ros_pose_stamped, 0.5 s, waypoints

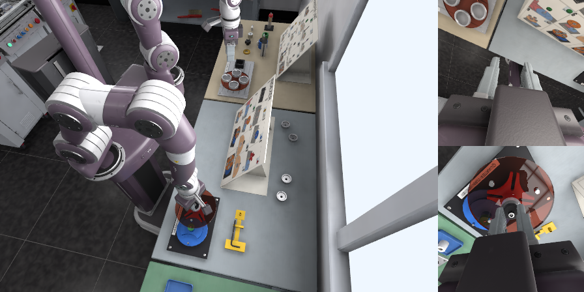R 302 -142 905, 1 0 -100, 28 96 1, 20. L 229 401 1131, 0 -1 -100, 45 -89 1, 38. Base. Camera 520 -375 1737, -23 50 -84, 93 38 -3
right_pose: {position: {x: 0.3020, y: -0.1421, z: 0.9051}, orientation: {x: 0.141, y: 0.990, z: 0.002, w: 0.004}}
right_gripper: {position: 0.0205}
left_pose: {position: {x: 0.2290, y: 0.4014, z: 1.1308}, orientation: {x: 0.973, y: 0.230, z: 0.000, w: 0.003}}
left_gripper: {position: 0.0378}
base: {forward: 0.0000, left: 0.0000, turn_left: 0.000}

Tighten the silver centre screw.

right_pose: {position: {x: 0.3016, y: -0.1418, z: 0.9047}, orientation: {x: 0.098, y: 0.995, z: 0.000, w: 0.003}}
right_gripper: {position: 0.0005}
left_pose: {position: {x: 0.2289, y: 0.4013, z: 1.1310}, orientation: {x: 0.973, y: 0.230, z: 0.000, w: 0.002}}
